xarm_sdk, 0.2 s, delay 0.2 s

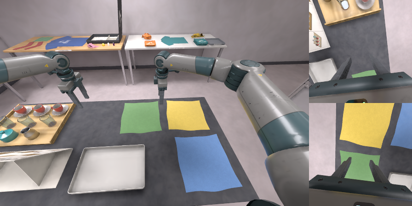R 678 -70 171, 0 0 -100, -100 0 0, 72. L 651 406 190, 0 -1 -100, 100 -8 0, 72. Base. Camera 138 -2 680, 70 -4 -71, -5 -100 0
right.set_servo_cartesian([678.0, -70.5, 170.7, -180.0, -0.1, -90.2])
right.set_gripper_position(478)
left.set_servo_cartesian([650.9, 406.4, 190.1, 180.0, 0.4, 85.7])
left.set_gripper_position(480)
base.move(0.0, 0.0, 0.0)

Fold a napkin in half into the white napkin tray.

right.set_servo_cartesian([678.5, -60.6, 132.9, -180.1, -0.1, -88.8])
right.set_gripper_position(412)
left.set_servo_cartesian([658.2, 331.7, 155.6, 180.1, 0.4, 87.9])
left.set_gripper_position(414)
base.move(0.0, 0.2, 0.0)
